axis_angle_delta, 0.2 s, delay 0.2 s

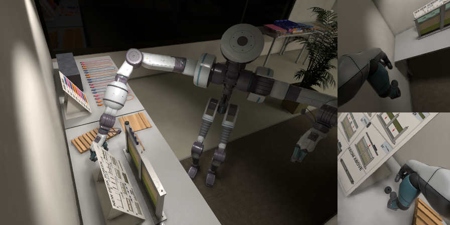R 746 -639 47, 0 0 -100, 98 -18 0, 23, tips 24 28 133, 25 89 135, 9 54 93. L 538 416 388, 1 0 -100, -94 34 -1, 27, tips 24 -25 133, 25 -90 135, 9 -54 93. Base. Camera 1406 23 1150, -74 -25 -63, -38 92 8

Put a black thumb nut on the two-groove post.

right position: 0.0 0.1 -0.8; gripper: 2.4; thumb: 0.0 0.0 0.0; index: 0.0 0.1 0.0; middle: 0.0 0.0 0.0
left position: 0.0 0.0 0.0; gripper: 2.6; thumb: 0.0 0.0 0.1; index: 0.0 0.0 0.0; middle: 0.0 0.0 0.0
base: 0.0 0.0 0.0
